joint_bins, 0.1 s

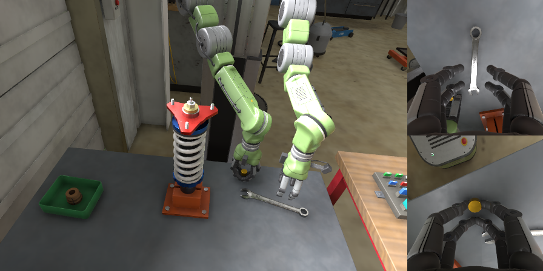R joints -41 24 18 24 158 78 125, 441 113 15, 0 0 -100, 28 96 0, 17, tips 18 -16 146, 18 16 146, -18 5 146, -18 -5 146. L joints 5 9 29 51 146 107 -50, 541 242 100, 0 0 -100, 98 -18 0, 40, tips 18 28 146, 18 -28 146, -18 -28 146, -18 28 146. Torso joints 830. Base. Camera 1073 21 726, -75 -8 -65, -16 98 6

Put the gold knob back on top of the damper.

128 123 134 131 126 133 126 4 128 129 127 128 127 127 128 127 127 128 129 127 128 128 128 128 128 128 128 82 128 128 128 128 128 128 128 128 128 128 128 128 128 128 128 128
